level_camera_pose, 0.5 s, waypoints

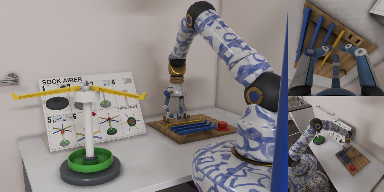R 143 374 1252, 1 100 0, -44 0 90, 23, tips 0 -20 146, 17 10 147, -17 9 146. Base. Camera 1217, 0 22 98, 100 1 0
R536594563501600500456500590023t500500500i500500500m500500500 B500500500

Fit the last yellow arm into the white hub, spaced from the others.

R535604563501600500456500590023t500501500i499500500m501500500
